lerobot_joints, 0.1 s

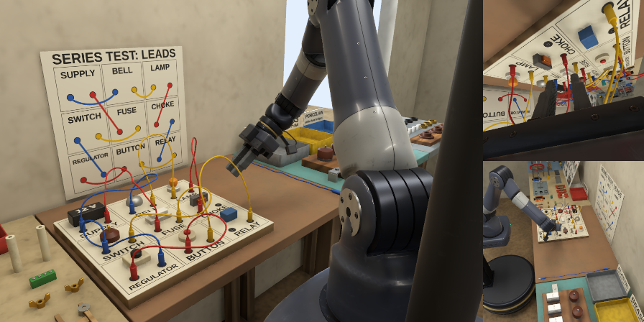R joints 35 44 84 46 72 -128, 512 -126 128, 26 66 -71, -94 34 -3, 24. Torso joints 476. Base. Camera -123 463 467, 67 -65 -34, -70 -72 0
{"j1.pos": 34.8, "j2.pos": 43.7, "j3.pos": 83.8, "j4.pos": 46.4, "j5.pos": 72.3, "j6.pos": -128.2, "grip.pos": 22, "t1.pos": 475.7, "forward.pos": 0.0, "left.pos": 0.0, "turn_left.pos": 0.0}

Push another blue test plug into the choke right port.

{"j1.pos": 38.5, "j2.pos": 42.0, "j3.pos": 78.2, "j4.pos": 39.0, "j5.pos": 79.7, "j6.pos": -121.3, "grip.pos": 22, "t1.pos": 475.6, "forward.pos": 0.0, "left.pos": 0.0, "turn_left.pos": 0.0}
